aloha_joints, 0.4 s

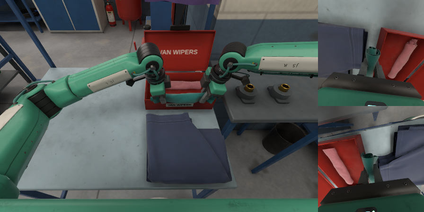R joints 107 48 -114 114 -84 62 -28, 549 -182 124, 10 21 -97, -100 -1 -10, 16. L joints 70 20 -70 104 -109 93 -13, 550 -19 122, 11 -22 -97, 99 1 11, 19. Torso joints 609. Base. Head 0 50. Camera 133 -1 575, 64 0 -77, 0 -100 0
[1.227, 0.356, -1.220, 1.819, -1.903, 1.621, -0.221, 0.18, 1.864, 0.831, -1.994, 1.983, -1.461, 1.078, -0.495, 0.14, 0.609, 0.000, 0.000, 0.000, -0.001, 0.874]

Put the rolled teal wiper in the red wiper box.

[1.262, 0.305, -1.218, 1.578, -1.910, 1.568, -0.391, 0.16, 1.817, 0.734, -1.972, 1.737, -1.394, 1.076, -0.655, 0.13, 0.609, 0.000, 0.000, 0.000, -0.001, 0.873]
